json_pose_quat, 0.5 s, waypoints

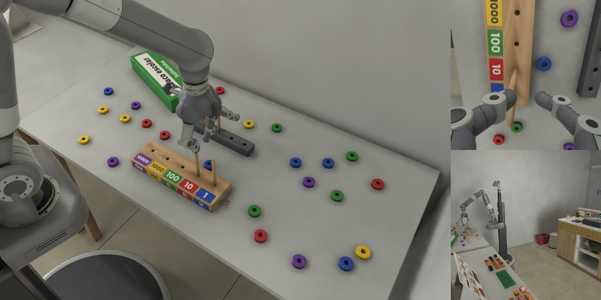R 486 -101 160, -1 0 -100, 97 25 -1, 23, tips 0 -24 175, 30 122 159, 0 22 178, -30 122 159. Base. Camera 94 -692 880, 43 53 -73, 77 -64 -2
{"arm": {"position": [0.486, -0.101, 0.160], "rotation": [0.001, -0.611, -0.791, 0.003], "gripper": 0.023, "thumb": [0.000, -0.024, 0.175], "index": [0.030, 0.122, 0.159], "middle": [0.000, 0.022, 0.178], "ring": [-0.030, 0.122, 0.159]}, "base": [0.000, 0.000, 0.000]}

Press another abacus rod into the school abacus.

{"arm": {"position": [0.489, -0.097, 0.170], "rotation": [0.000, -0.610, -0.792, 0.000], "gripper": 0.024, "thumb": [0.000, -0.025, 0.176], "index": [0.030, 0.125, 0.157], "middle": [0.000, 0.023, 0.178], "ring": [-0.030, 0.125, 0.157]}}
